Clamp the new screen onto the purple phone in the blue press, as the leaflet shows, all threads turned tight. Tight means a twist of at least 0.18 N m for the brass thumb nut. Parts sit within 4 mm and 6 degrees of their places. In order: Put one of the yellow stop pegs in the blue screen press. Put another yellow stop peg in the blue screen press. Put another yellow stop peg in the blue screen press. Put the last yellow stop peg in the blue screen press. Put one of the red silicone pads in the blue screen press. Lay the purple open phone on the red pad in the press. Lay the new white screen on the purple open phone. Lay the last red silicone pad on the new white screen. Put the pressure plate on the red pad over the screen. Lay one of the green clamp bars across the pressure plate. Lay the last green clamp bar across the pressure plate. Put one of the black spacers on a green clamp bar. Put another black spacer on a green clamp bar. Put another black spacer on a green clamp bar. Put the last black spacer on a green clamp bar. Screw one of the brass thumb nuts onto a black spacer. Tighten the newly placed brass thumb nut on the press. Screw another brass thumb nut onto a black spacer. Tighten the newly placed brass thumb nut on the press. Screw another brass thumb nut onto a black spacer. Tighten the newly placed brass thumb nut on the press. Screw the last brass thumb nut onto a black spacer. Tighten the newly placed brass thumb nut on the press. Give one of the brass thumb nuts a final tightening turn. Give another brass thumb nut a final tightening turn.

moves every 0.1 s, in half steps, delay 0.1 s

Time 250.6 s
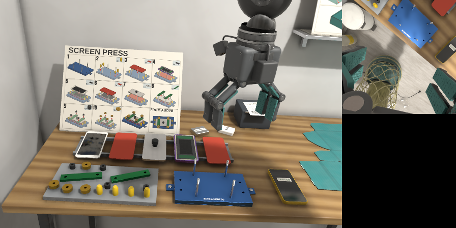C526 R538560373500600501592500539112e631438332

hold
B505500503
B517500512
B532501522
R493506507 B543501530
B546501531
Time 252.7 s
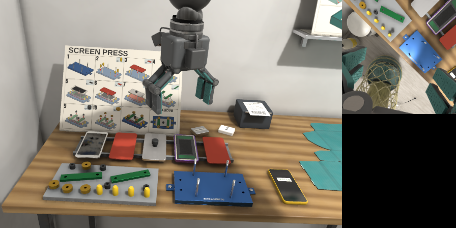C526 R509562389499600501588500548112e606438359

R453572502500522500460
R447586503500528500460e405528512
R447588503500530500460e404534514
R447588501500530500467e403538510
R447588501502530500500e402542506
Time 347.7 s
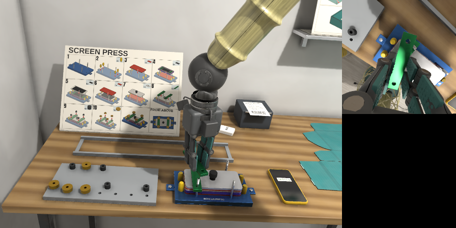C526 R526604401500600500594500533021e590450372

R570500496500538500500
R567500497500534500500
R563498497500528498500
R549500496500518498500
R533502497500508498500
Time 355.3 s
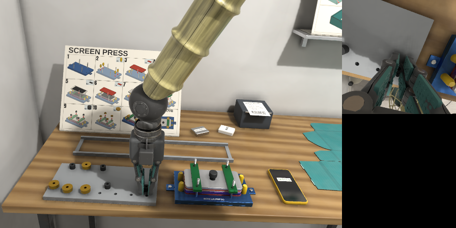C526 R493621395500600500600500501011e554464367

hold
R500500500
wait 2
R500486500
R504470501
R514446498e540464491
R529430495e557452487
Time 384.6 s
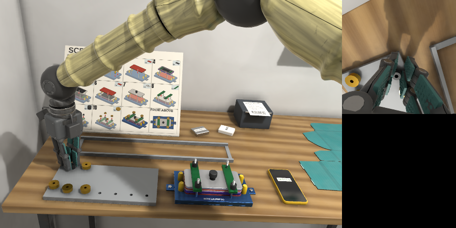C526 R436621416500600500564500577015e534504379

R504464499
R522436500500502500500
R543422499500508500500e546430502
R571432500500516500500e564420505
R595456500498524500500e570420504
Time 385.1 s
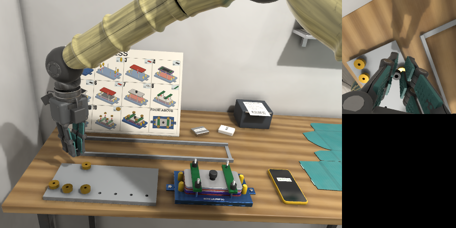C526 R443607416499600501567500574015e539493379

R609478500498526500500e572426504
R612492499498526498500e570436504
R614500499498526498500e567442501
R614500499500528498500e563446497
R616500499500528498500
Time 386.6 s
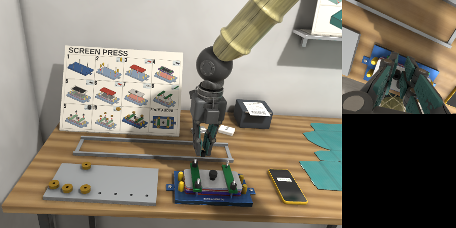C526 R532603416499600500599501510015e591452373

R571500500500514498500e537486494
R551502500e525492496
R531502499500502498500e514496498
R514504498e506500501
R504504499
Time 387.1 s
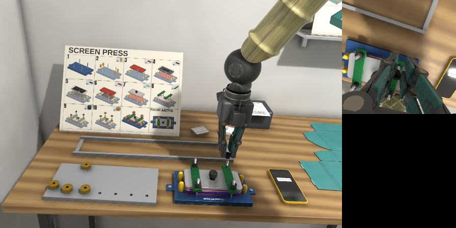C526 R547604415500600500600500501015e600448372

hold
R500500500
hold
hold
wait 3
R500502500
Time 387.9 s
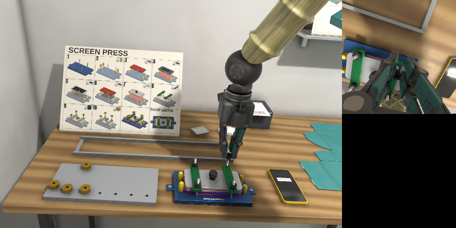C526 R548604415500600500600500501015e600448372

R500506500
R502510500
R502512500
R500512500
R500510500499500504500
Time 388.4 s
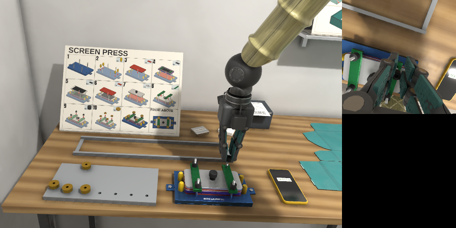C526 R548607416500600500600500501015e599449373

R502510498499500508500
R504510499501500508500
R504510501501500506500
R502512500
R502512500
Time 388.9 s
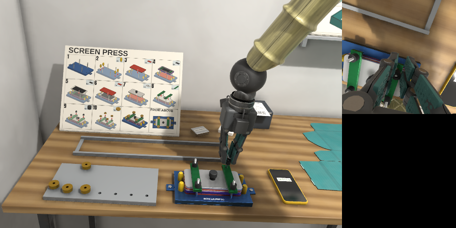C526 R548609416494600500600506501015e603451375

R500512500501500496500
R498510500499500492500
R498510500500500490500
R498510500
R498506500500500498500
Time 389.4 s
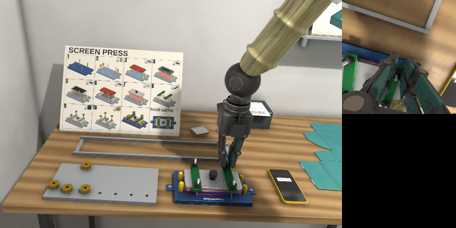C526 R548612416499600500600501501015e598453376

hold
hold
R500502498500500498510
R500502498500500498507
hold
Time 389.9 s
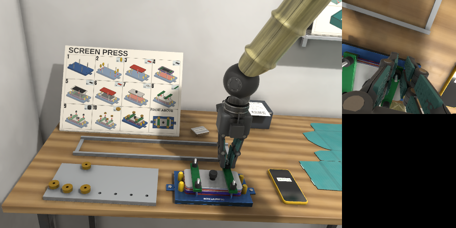C526 R548613416500600500600500501020e596453376

hold
R500494500
R498482500
R492464499500498500500
R474442500500488500500
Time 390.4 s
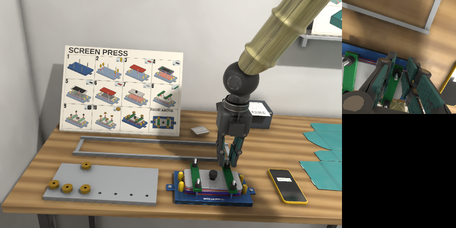C526 R548611416500600500600500501022e596452375

R451428500502474500500e526478480
R423444499500456500500e514498498
R403466500500440502518
R392488500498434502500
R391498500500432500500
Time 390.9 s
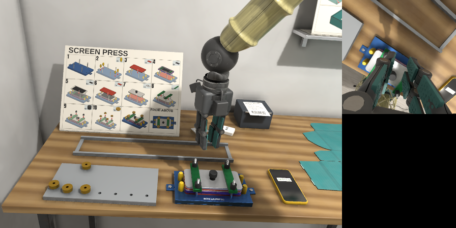C526 R529597415500600500593500538032e599450373

R389502497500432500500
R389500495500432502500e463550540
R391500498500432502500e465554541
R392502500500434502500
R391502498500434502500
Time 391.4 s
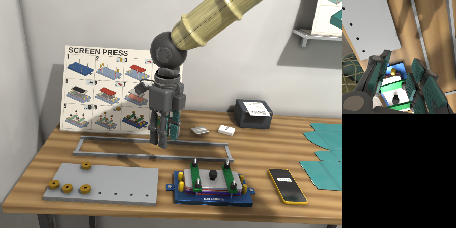C526 R500597415501600500552500585040e589462383

R389502495500432502500
R391502498500432502500
R391502498500432502500e441566523
R391504498500434502500
R393512498500434502500
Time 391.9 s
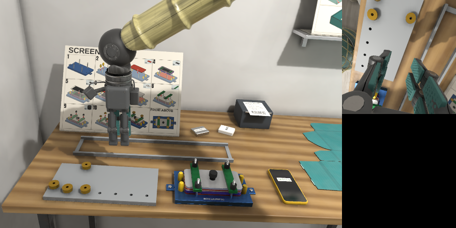C526 R470597415501600499492501600040e573478390

R403528498500436502500
R419548497502446502500
R447558499501464504500
R472558499500482502500e474550508
R490544500e487534508
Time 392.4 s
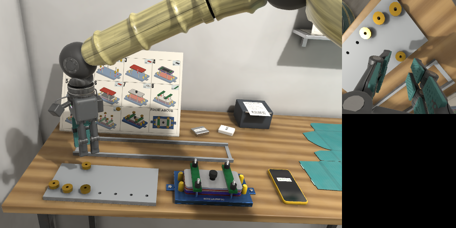C526 R450607415500600499448501585040e556497391

R498530500e493520505
R500516500
R500508498
hold
hold
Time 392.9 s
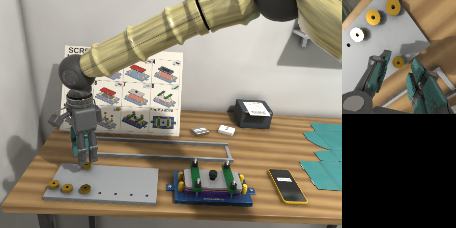C526 R449613415500600499447501585040e554502393

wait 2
R500502500
R500512500
R502522498
R502528498
R500528498
R500520498
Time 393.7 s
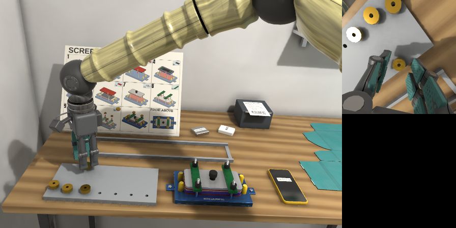C526 R449617415500600499447501585040e553504393

R500510500
hold
hold
R498500498500500500476
hold
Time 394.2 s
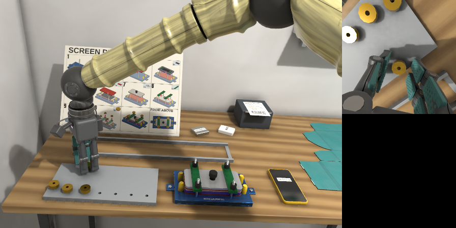C526 R449620415500600499447501585040e552506393

hold
hold
hold
R500500500500500500493
hold
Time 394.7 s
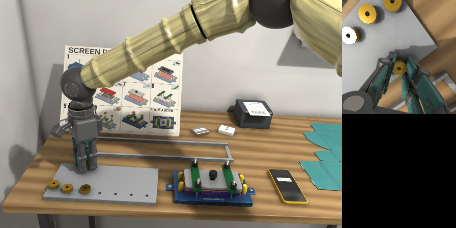C526 R449620414500600499447501585021e552506393

hold
R502484500
R506464499502498500504
R520436499502484500500e535462506
R541420499500464500500
R571430500498440502500
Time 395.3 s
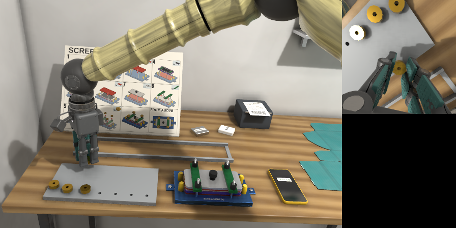C526 R451613414500600500443500582021e555501393

R594456496498418500500
R608478496498408500500e615486538
R612492495498406500500e619500538
R614500497498406500500e620508536
R614500497498406500500e617510530
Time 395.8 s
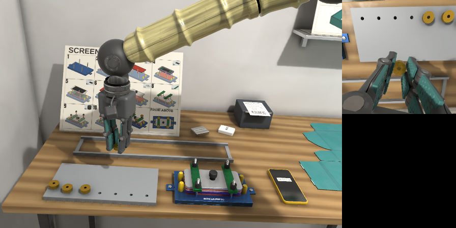C526 R475602413499600500403499524021e583493401

R614502495498404498500e618514524
R614502495498406498500e619516518
R612500495498408500500e620516512
R608500496498412500500e614518507
R594500496500424500500e599518503
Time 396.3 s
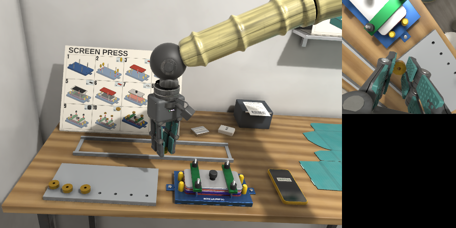C526 R505603412500600500419500441021e615496407

R578500497500440498500e582514498
R555502497500462498500
R537504498498482498500
R518504499
R508506499
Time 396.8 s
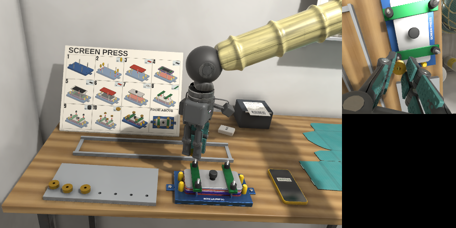C526 R524603412500600500455500411021e635499406

hold
hold
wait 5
R498502500
R498506502
R498508502
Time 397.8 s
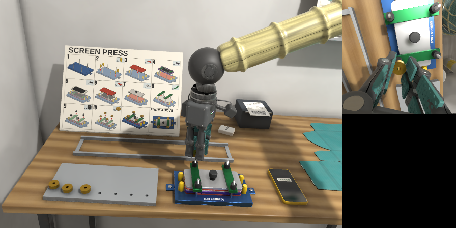C526 R525604412501600500455500411021e636500406

R498510500
R500510498
R500510498
R500498500
hold
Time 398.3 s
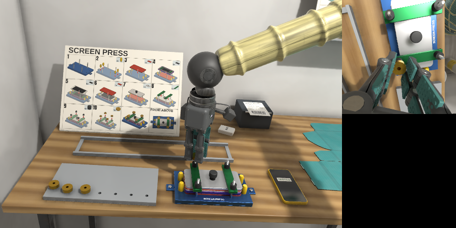C526 R525607412501600500455500411021e635501407

hold
hold
hold
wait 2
R500502498
R500506500
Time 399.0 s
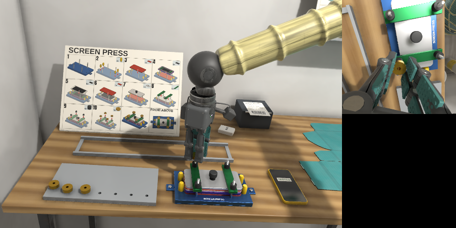C526 R525606412501600500455500411021e635500407

R498506500
R498506500
R500506500
R500506500
R500506500
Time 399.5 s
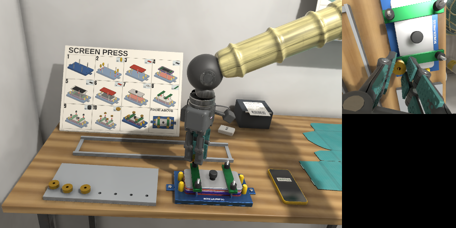C526 R525608412501600500455500411021e634501407

R500506500
R498506500
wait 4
R500506502
hold
R500506500
R498506498
hold
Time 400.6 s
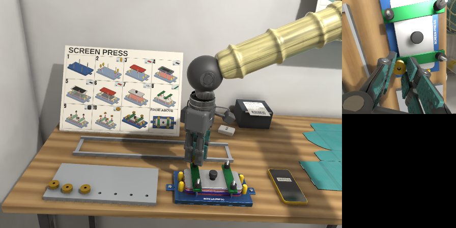C526 R525608412501600500455500411021e634501407

R498506500
R496506499
hold
R496506501
hold
R495504503
R497504504
R499506504
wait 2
R501506504
R504506503
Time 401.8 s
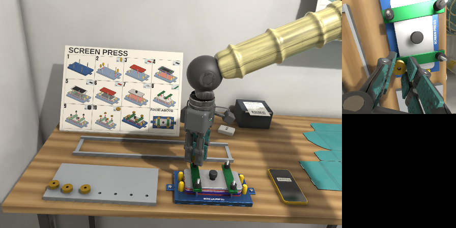C526 R525608412501600500455500410021e634501407

R502506500
hold
R504506499
R503506496
R501506496
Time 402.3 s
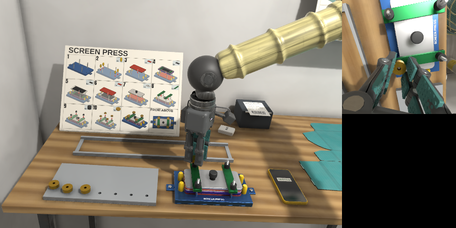C526 R525608412500600500455500410021e634501407

hold
R501506494
R499506494
R497506493
R495506495
hold
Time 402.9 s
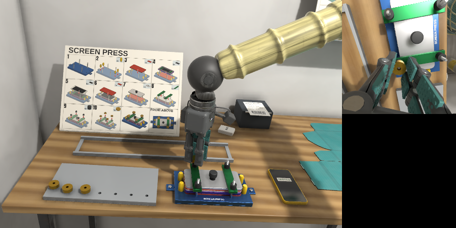C526 R525608412500600501455501411021e634501407

R493504495
R492504497
R492506499
R494504501
R498504502
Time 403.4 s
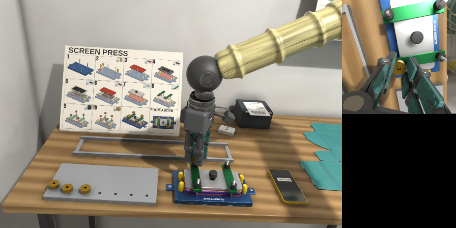C526 R525608412501600500455501411021e633500407

R500504502
R502506500
R504506501
R504504499
R504506499
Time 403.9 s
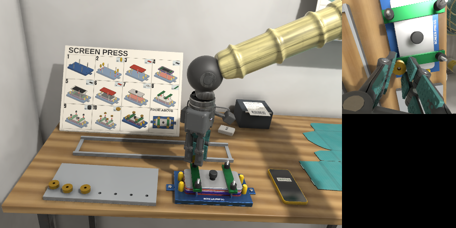C526 R525608412501600500455500410021e634501407

R504506499500500500500
R502506498
R504506501
R506506501
R508506501
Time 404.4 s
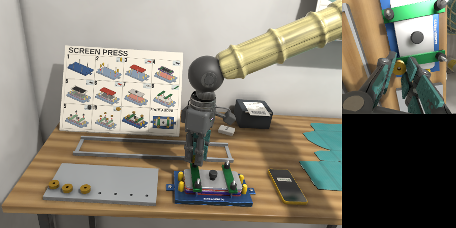C526 R525608412500600500455500410021e634501407

R510506504
hold
R502500500500500500500
hold
hold
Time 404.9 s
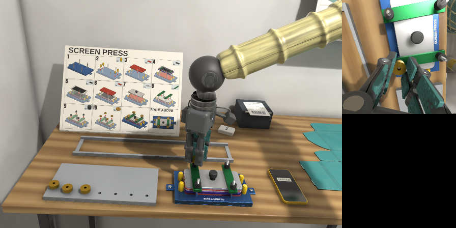C526 R525609412499600500455499410021e635501407

R502500500
hold
hold
R502500500500532498500
R502500500500574498500e493484495
R502500500500600498500
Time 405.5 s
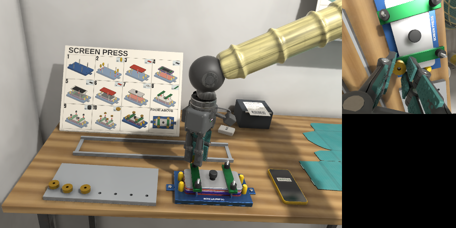C526 R525609412499600500442499419021e634500406

R502500500498606498500e489476492
R502500500498606498500
R502500500498606498500e485472491
R502500500500606498500
R502500500500608498500e482470489
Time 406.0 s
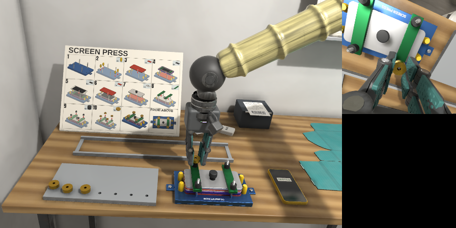C526 R525609412498600499400498502021e631494404

R502500500498608498500
R502500500498606498500e476468486
R502500500498606498500
R502500500499608496500e468462483
R502500500499612496500
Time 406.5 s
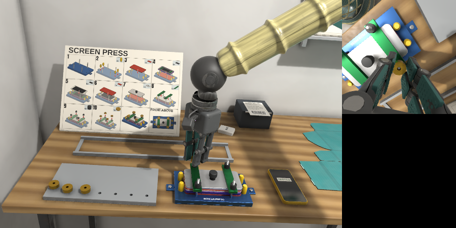C526 R525609412497600500447499584021e626485401

R502500500498612498500e463458478
R502500500498612498500
R502498500498612498500e456456472
R502498500498612498500
R502498500498610498500e447454467
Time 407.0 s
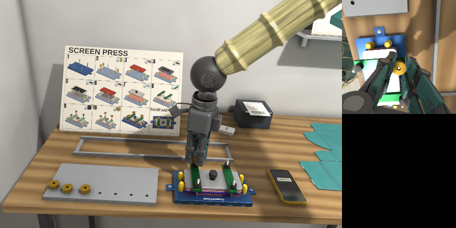C526 R525609412498600500545501589021e617473395

R502498500499612496500
R502498500499612496500e436454459
R502498500500612498500
R502498500500610498500e431458452
R502498500499610496500
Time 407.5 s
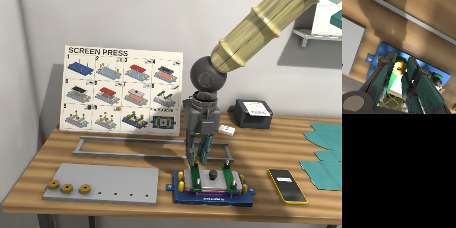C526 R525609412497600500600503507021e601461385

R502498500499612496500e425466449
R502498500501612496500
R502498500501610496500
R502498500501612496500e427478451
R502498500498612498500
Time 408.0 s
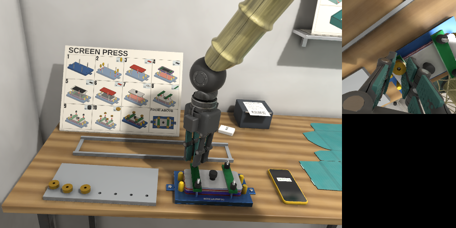C526 R525609412498600500558501418021e583453372

R502498502498598498500
R502498502500556498500
hold
hold
R502500500500500500500
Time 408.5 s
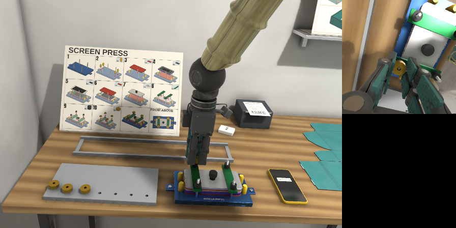C526 R525609412499600500506500400021e572451364

hold
hold
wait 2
R502500500500496500512
R502498500500488498500
R500498500502452500500
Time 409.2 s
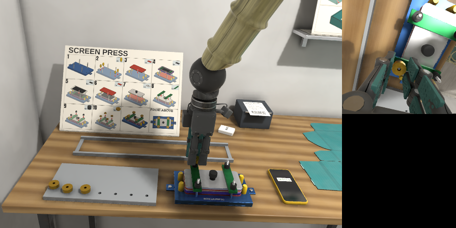C526 R526609412499600500507500400033e572451364

R498500500502412500500e551508535
R500500500500392500500
R500500500500390502500
R498500500500390502500e571522548
R498500498502392500500e571528550
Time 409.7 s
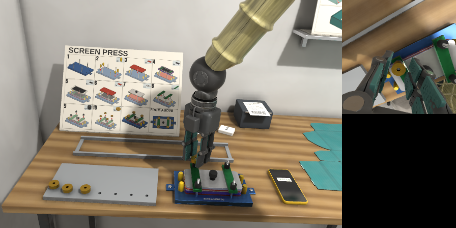C526 R525609412499600500579501439033e584453373

R500500500502390500500
R500500500500390502500
R500500500500390502500e569542546
R500500498500392500500e568546544
R498498498502392500500
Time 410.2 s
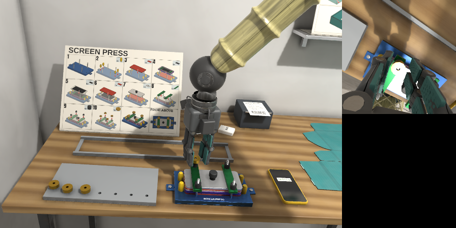C526 R525609412499600500593501536033e603462386

R498500500500390502500e556546538
R498500500500390502500e554550538
R500502500500392500500
R500500500502392500500e544546530
R498498498502390502500
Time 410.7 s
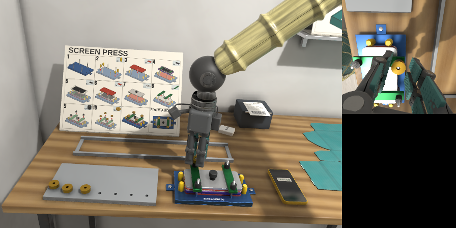C526 R525609412499600500518500598033e617475395

R500500498500390502500
R500500500500390502500e531540519
R498500500500390500500e531546521
R498500500502390500500
R500500498502392502500
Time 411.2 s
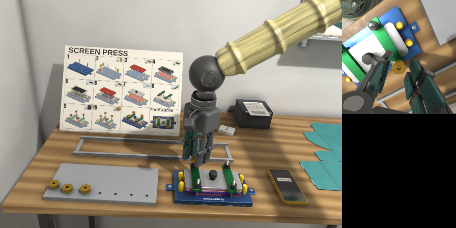C526 R525608412499600499426500567033e627486402

R500500498500394502500e522532512
R500500498500396500500
R498500500502396500500e516534513
R498500500502396500500
R500500500500396502500
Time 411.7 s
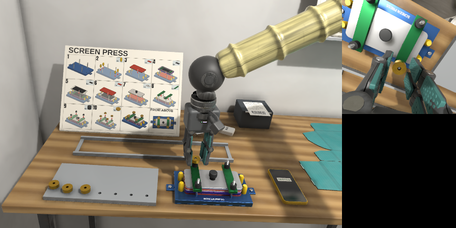C526 R525609412499600500403499475033e632495405

R500500498500394502500e515526509
R500500500500396500481
R500500500500422500500
R498500500500462500500e508512503
R500500500500514500500
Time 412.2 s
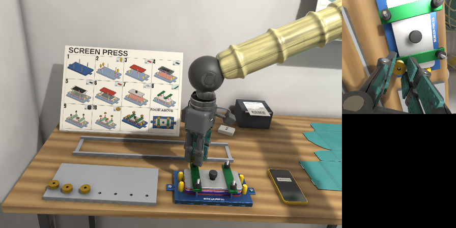C526 R525609412500600500453500412021e634500407

R500500500500566500500
R500500500500598500500e491478492
R500500500500606498490
R500500500500606498500e487476492
R500500500500606498500
